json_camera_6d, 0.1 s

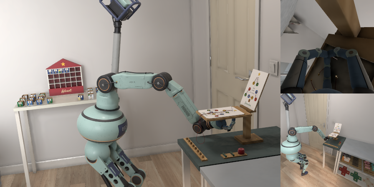R 496 124 1738, 56 -26 -78, -11 -96 24, 0, tips 0 -5 133, 7 4 134, -7 4 133. Base. Camera 1517, -7 -97 -24
{"arm": {"position": [0.496, 0.124, 1.738], "rotation": [0.820, 0.053, 0.570, -0.108, -0.964, 0.245], "gripper": 0.000, "thumb": [0.000, -0.005, 0.133], "index": [0.007, 0.004, 0.134], "middle": [-0.007, 0.004, 0.133]}, "base": [0.000, 0.000, 0.000]}

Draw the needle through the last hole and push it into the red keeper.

{"arm": {"position": [0.498, 0.127, 1.741], "rotation": [0.816, 0.019, 0.577, -0.126, -0.970, 0.210], "gripper": 0.000, "thumb": [0.000, 0.001, 0.129], "index": [-0.001, -0.001, 0.127], "middle": [0.001, -0.001, 0.127]}, "base": [0.000, 0.000, 0.000]}
